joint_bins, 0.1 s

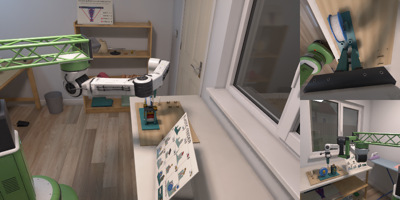R joints 49 95 -88 93 -85 92 -18, 820 -13 1001, 0 0 -100, 88 -48 0, 14. Torso joints 378. Base. Camera 109 -1098 1659, 47 74 -47, 85 -52 3

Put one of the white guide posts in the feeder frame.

128 123 123 128 123 123 124 21 128 128 128 128
